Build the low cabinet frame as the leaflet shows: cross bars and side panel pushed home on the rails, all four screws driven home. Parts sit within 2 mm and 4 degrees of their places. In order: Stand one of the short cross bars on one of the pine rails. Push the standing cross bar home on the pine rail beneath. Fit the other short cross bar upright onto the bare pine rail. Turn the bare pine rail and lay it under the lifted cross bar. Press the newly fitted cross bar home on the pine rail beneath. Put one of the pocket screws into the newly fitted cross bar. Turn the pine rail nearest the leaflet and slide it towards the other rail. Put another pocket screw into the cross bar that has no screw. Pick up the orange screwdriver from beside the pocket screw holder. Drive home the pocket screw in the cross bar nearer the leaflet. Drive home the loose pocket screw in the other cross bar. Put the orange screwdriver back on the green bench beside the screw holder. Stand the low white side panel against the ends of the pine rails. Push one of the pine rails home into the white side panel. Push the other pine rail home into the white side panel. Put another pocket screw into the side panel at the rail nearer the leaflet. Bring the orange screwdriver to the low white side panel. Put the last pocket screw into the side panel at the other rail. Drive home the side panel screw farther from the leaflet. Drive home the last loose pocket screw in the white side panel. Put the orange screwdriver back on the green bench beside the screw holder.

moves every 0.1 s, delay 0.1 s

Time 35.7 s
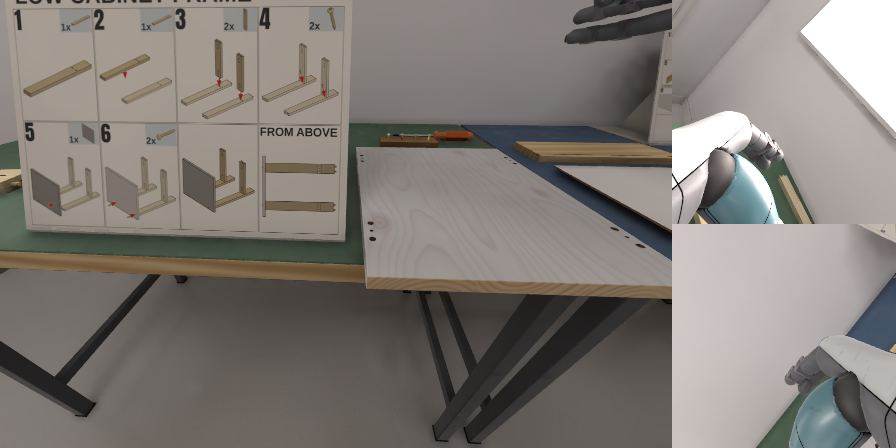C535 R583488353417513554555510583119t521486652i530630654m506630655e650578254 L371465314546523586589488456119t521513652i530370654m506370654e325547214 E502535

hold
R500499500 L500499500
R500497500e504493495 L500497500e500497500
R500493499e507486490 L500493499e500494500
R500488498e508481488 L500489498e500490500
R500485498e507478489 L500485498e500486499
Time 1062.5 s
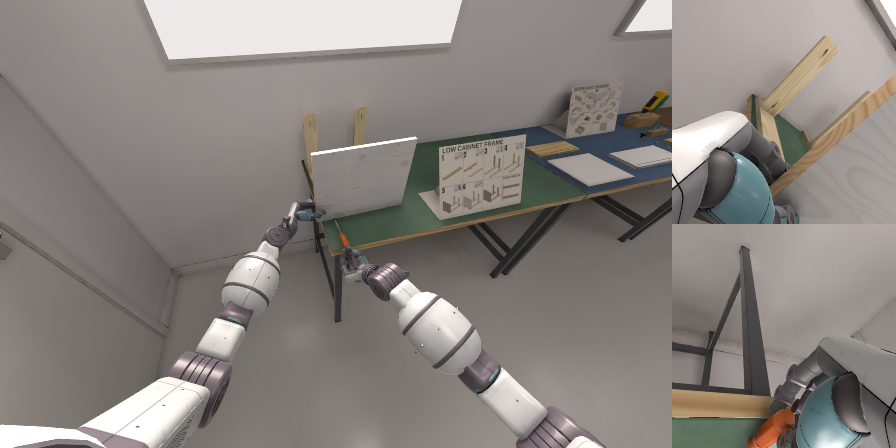C546 R510678388471502596454587484004t514546651i535576655m508565651e600647249 L483669433588524540541500409012t522458653i533426654m509425654e425648276 E502546

hold
Rm501500500
hold
R497501503497499508500
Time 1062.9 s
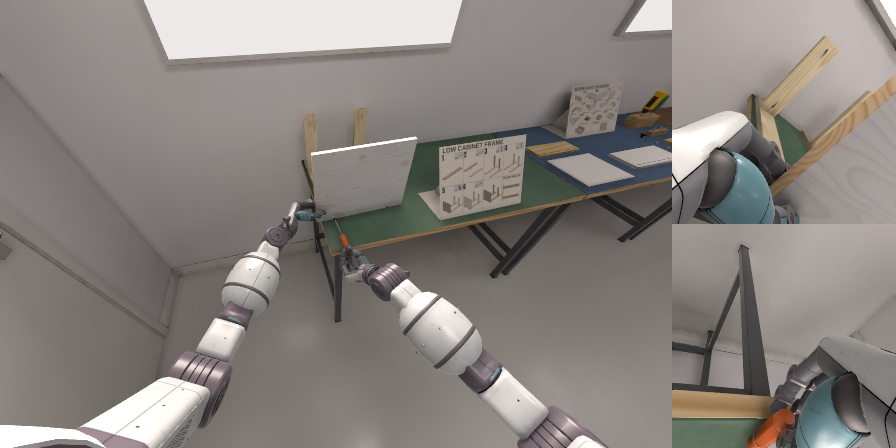C546 R510678388471502596453587484004t515545651i535576655m508565651e601647249 L484669433588524540541500409012t522458653i533426654m509425654e426648276 E502546

R496501503493499522500e515490509
R497500504491500529500e525482515
R499500505492500526500e532475523
R498499506494500521500e536466533
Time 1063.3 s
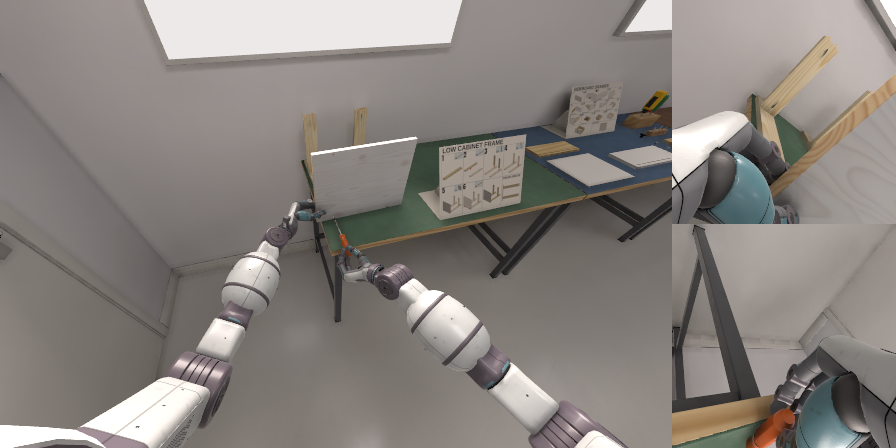C546 R509678388471503596432570477004t515546651i535576655m509565651e605644251 L483669433588524540541500409012t522458653i533426654m509425654e425648276 E502546

R497499506495499520500e539456544
R493498506496499518500e538447555
R492498506497499513500t509523491i496484494m499495497e532441563
R497499505497499509500e527436565
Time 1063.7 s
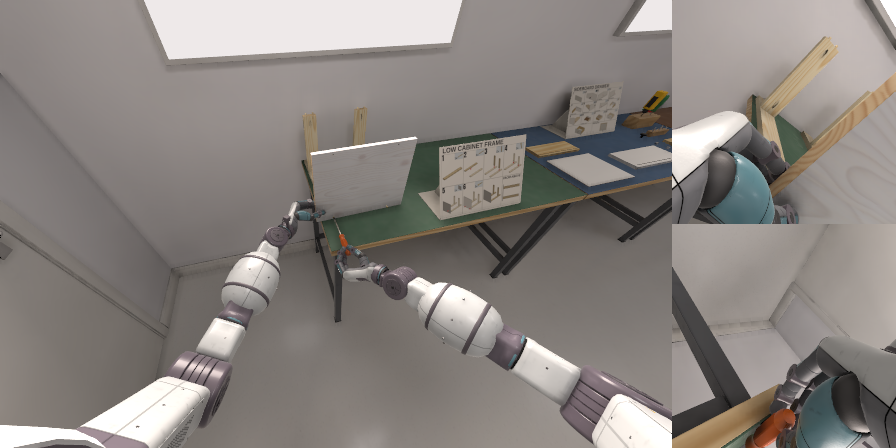C546 R508678388471502596418550474004t515546651i535576655m509565651e619631263 L483669433588524540541500409012t522457652i533425655m509424654e426648276 E502546

R502500505497500507500e520439559
R505500506498501507500e512451547
R502499505498500506500e505464536
R499499504498499507500
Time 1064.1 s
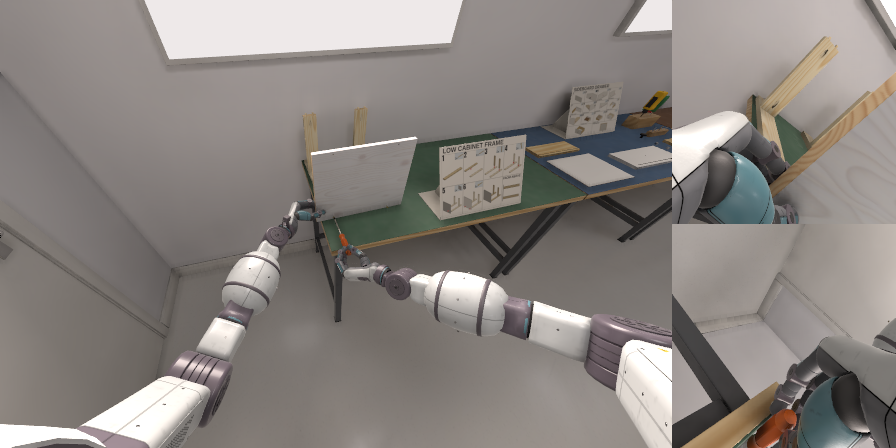C546 R510678389471503596413541472003t512547650i535576654m508565651e627613280 L483669434588524540541500409012t522457652i533425655m509424654e426648276 E502546

R499499505498500507500
R499499505499500507500
R499499505499500507500
R500499505498500507500
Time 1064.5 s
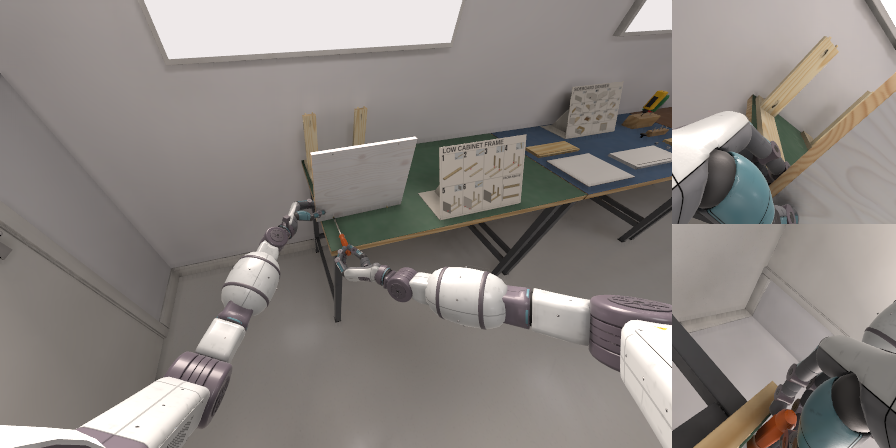C546 R509678388470503595410534471003t511547650i535576654m508566651e627606287 L483669433588524540542500409012t522457652i533425655m509424654e426648276 E502546

R499499505498501509500
R500499505495501518500
R500499505493501527500e487494518
R500499505494500523500
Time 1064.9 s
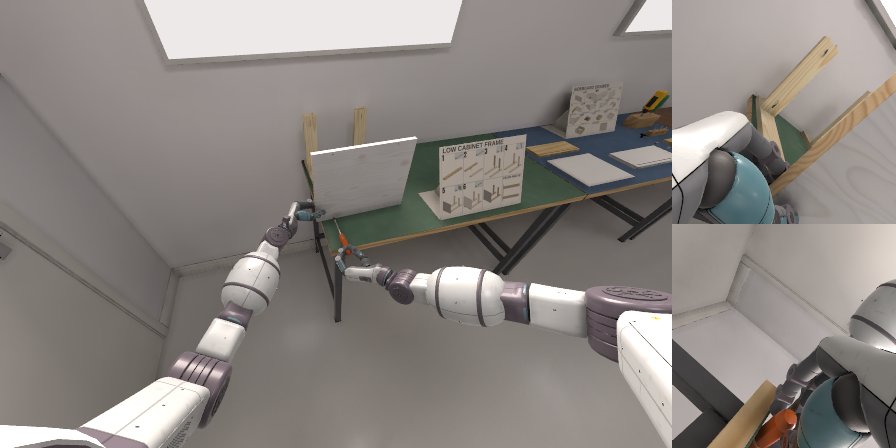C546 R510678388470503595406516470003t511547650i535576654m508566651e626603290 L483669433588524540541500409012t522457652i533425655m509424654e426648276 E502546

hold
hold
hold
R499498505496501514500
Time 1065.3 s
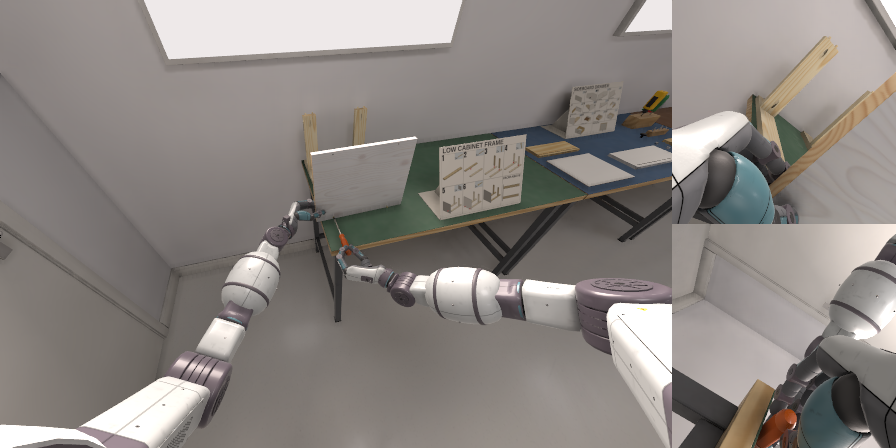C546 R510678388469503595405501469003t511547650i535576654m508566651e624602293 L483669433588524540541500409012t522457652i533425655m509424654e426648276 E502546

R500498506492501527500
R501499506490501535500e479519504
R501499506490501535500e477522502
R500500506490501535500e475526499
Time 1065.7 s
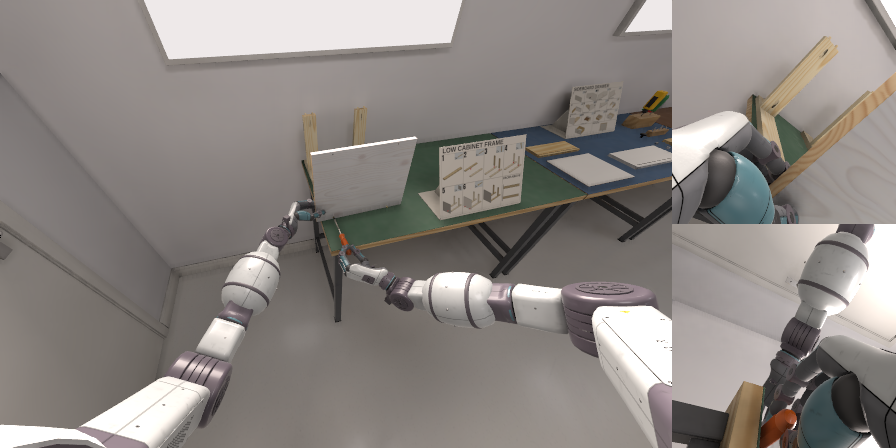C546 R510678389469503595410466472003t511547649i535576654m508566651e620606294 L483669433588524540541500409012t522457652i533425655m509424654e426648276 E502546

R500499506490502535500e474528496
R499500505490502536500e472530495
R499500505490503536500e470530493
R498501505489503535500e469530492
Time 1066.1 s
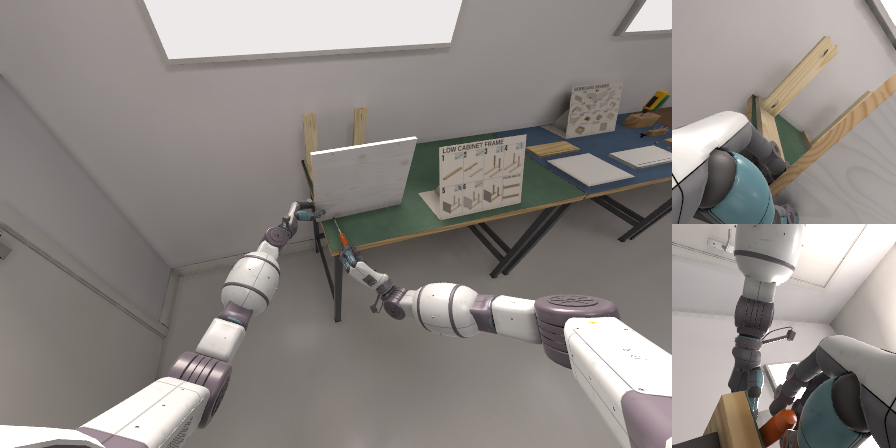C546 R511678389467503595436426480003t511547649i535576654m508566651e612615292 L483669433588524540542500409012t522457652i533425655m509424654e425648276 E502546

R498500505490503533500e471527491 Lt502478492
R499500505494502522500t514522493
hold
hold
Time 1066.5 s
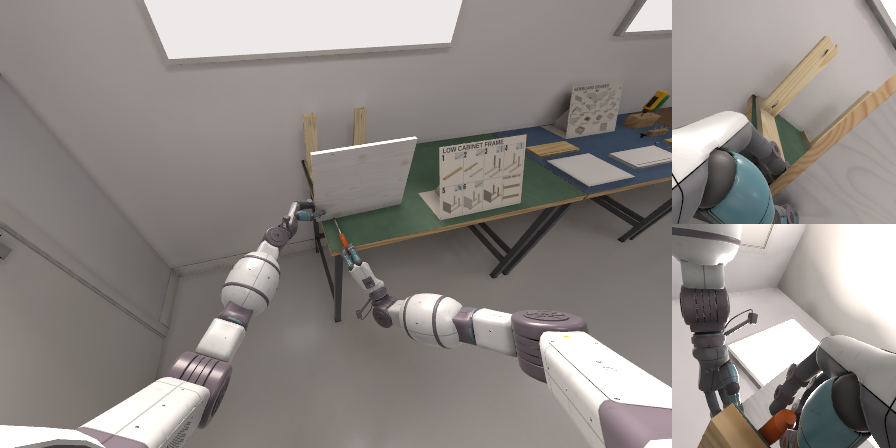C546 R511679389468503595465407491003t511547650i535576654m508566651e604625289 L483669433588524540541500409012t521457652i533425655m509424654e426648276 E502546

hold
R498499505495502516500
R498499505490502529500
R496501504488502537500t513521492e471523490
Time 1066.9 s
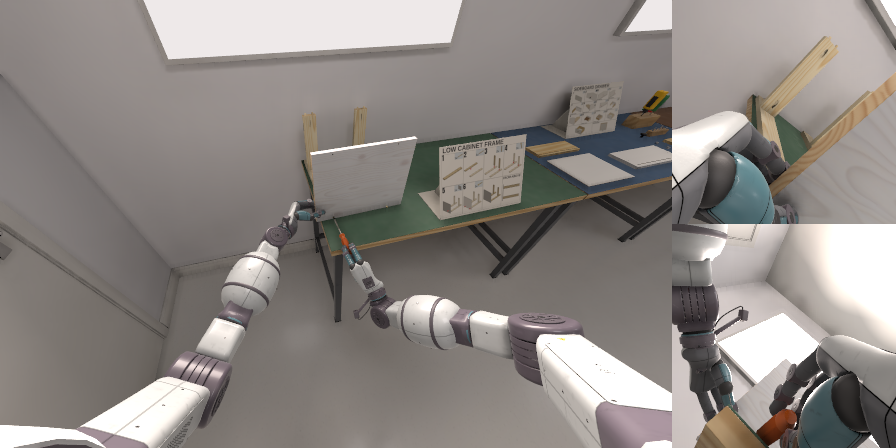C546 R511679389468502595477403495003t511547650i535576654m508566651e602626288 L483669433588524540542500409012t521457652i533425655m509424654e425648276 E502546

R498500505488503537500e472520491
R497501505488503538500e473519490
R497501505488502535500
R497501505492502524500
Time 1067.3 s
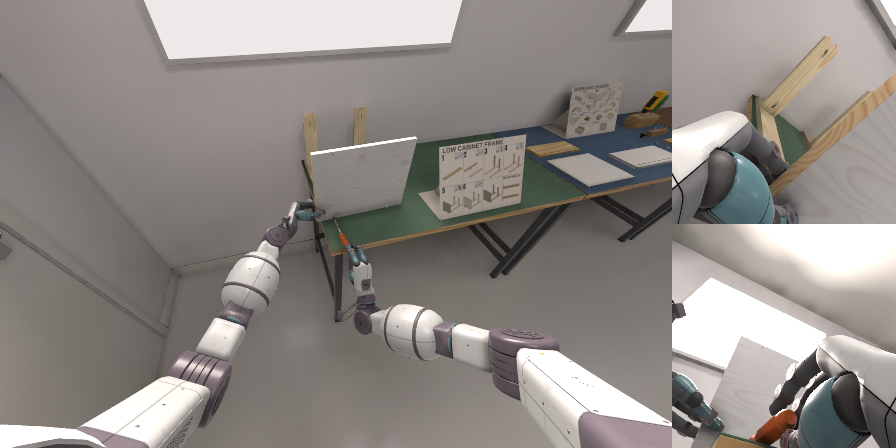C546 R511679389469502595526404511003t511548650i535575654m508566651e593634284 L483669433588524540541500409012t521457652i533425655m509424654e426648276 E502546

R498500505
hold
hold
R498499505
R498499505502500493500 L502501498
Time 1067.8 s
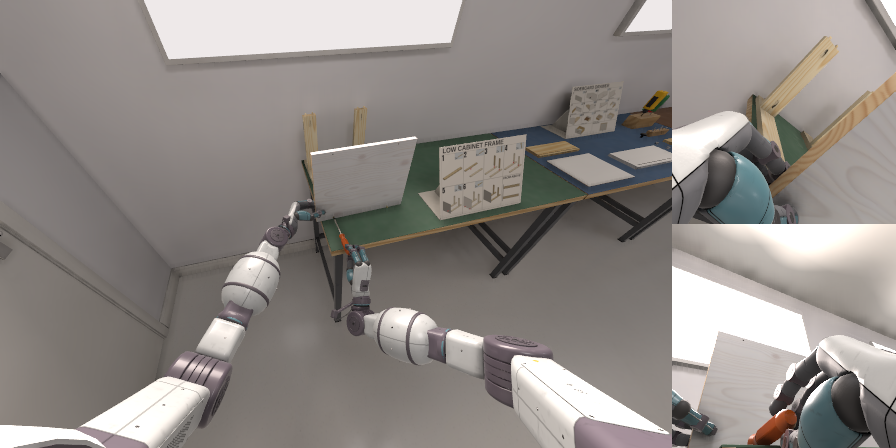C546 R510679389469502595539409514003t511548650i535575654m508566651e590638281 L483669433588524540541500409012t521457652i533425655m509424654e426648276 E502546

R499498504506499478500
R500499504508499470500e515485513 L502501499
R501499503508499474500e514485512
R500500502505499484500t505511497i498491498m500498499 L501500499
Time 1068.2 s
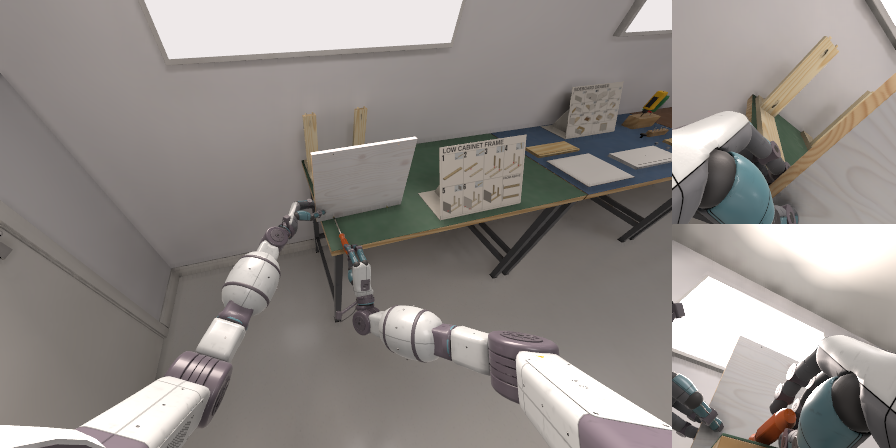C546 R510679389470503595516401508003t513547650i535577655m508565651e593635283 L483669434588524540541500409012t521457652i533425655m509424654e426648276 E502546

Rt498500500i500499500m500501500
R500499502500500497500
Rt499500499i500500499m500502500
Rt500500499
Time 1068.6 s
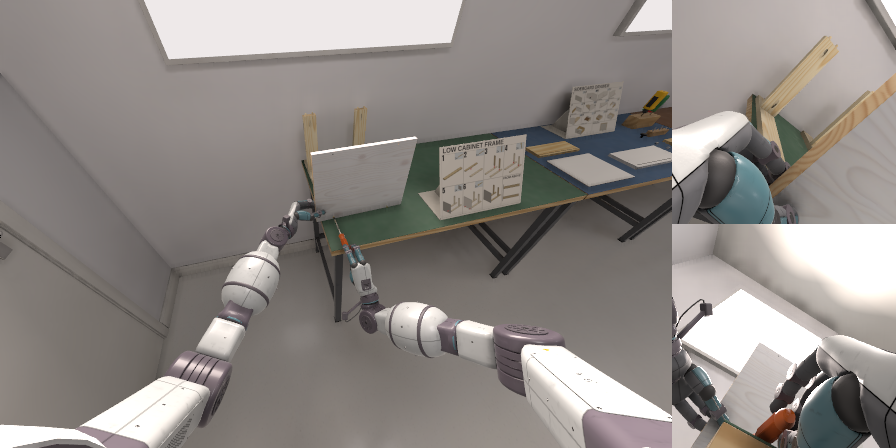C546 R510679389470502595501400503006t512546651i535578655m508565651e595632285 L483669433588524540541500409012t521457653i533425655m509424654e426648276 E502546

Rt500499500i500501500m500503501
R500500500t501495500i500504500m500508501
Rt505489502i499508500m500516503
Rt508489503i499506500m501514503
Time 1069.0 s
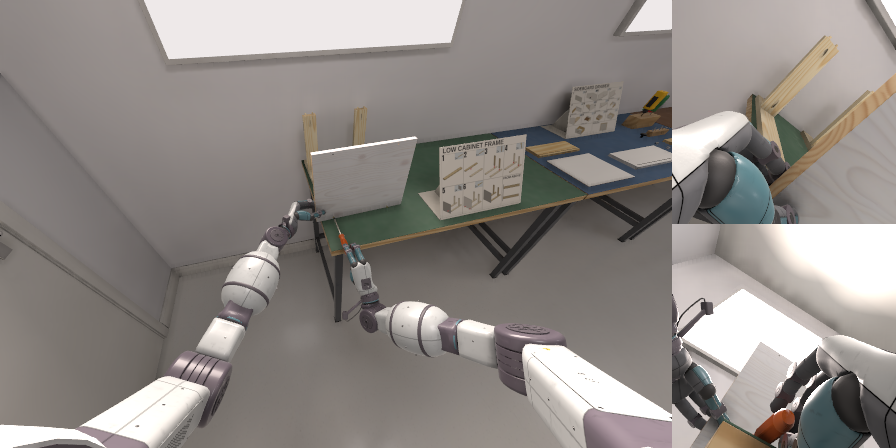C546 R511679389470503595500400503010t512544650i535580655m508568651e596632285 L483669433588524540541500409012t521458653i533426655m509425654e426648276 E502546

Ri499502500
Rt505497501i499498500
hold
Rm500501500e500503497
